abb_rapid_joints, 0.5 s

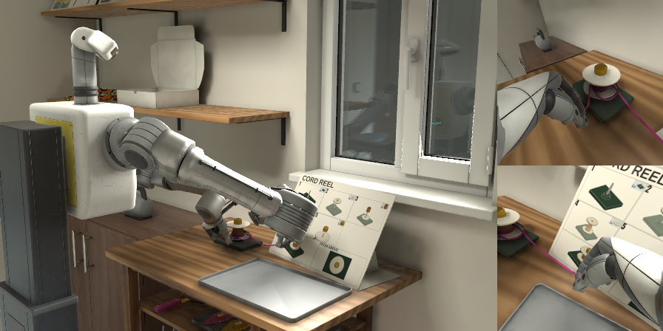R joints 39 56 -64 112 30 -48 76, 626 -182 64, -3 30 -95, 100 10 0, 0, tips 19 47 124, 19 58 125, 7 48 68, -12 47 60. L joints 56 21 -72 96 -161 113 -23, 579 41 36, 45 -12 -88, -26 -96 -1, 0, tips 19 -45 122, 20 -56 124, 7 -49 68, -11 -47 60. Torso joints 803. Base. Camera -669 -1404 673, 67 72 -19, 73 -68 -1
T_ROB_R: MoveAbsJ [38.9,56.1,-63.9,111.9,29.5,-48.1,75.9], vmax, fine, tool0;
T_ROB_R: g_MoveTo 0.0;
T_ROB_R: Set_thumb [18.9,46.7,123.8];
T_ROB_R: Set_index [19.2,58.2,124.8];
T_ROB_R: Set_middle [7.3,48.4,67.9];
T_ROB_R: Set_ring [-11.5,46.9,60.1];
T_ROB_L: MoveAbsJ [56.1,21.2,-71.7,95.6,-160.9,113.0,-22.6], vmax, fine, tool0;
T_ROB_L: g_MoveTo 0.0;
T_ROB_L: Set_thumb [18.7,-44.9,122.5];
T_ROB_L: Set_index [19.6,-56.0,124.4];
T_ROB_L: Set_middle [7.4,-48.6,68.0];
T_ROB_L: Set_ring [-10.7,-46.9,60.2];
Set_torso [803.0];
Set_base [0.0,0.0,0.0];

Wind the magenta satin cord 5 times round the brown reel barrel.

T_ROB_R: MoveAbsJ [37.9,58.0,-63.4,112.3,30.2,-46.6,75.1], vmax, fine, tool0;
T_ROB_R: Set_thumb [20.9,63.6,115.7];
T_ROB_R: Set_index [22.0,43.5,116.4];
T_ROB_R: Set_middle [7.2,47.9,68.4];
T_ROB_R: Set_ring [-11.5,46.3,60.4];
T_ROB_L: Set_thumb [20.8,-59.2,115.3];
T_ROB_L: Set_index [22.6,-41.7,115.7];
T_ROB_L: Set_middle [7.4,-48.7,68.1];
T_ROB_L: Set_ring [-10.7,-46.2,60.3];
Set_base [0.0,-0.1,0.0];
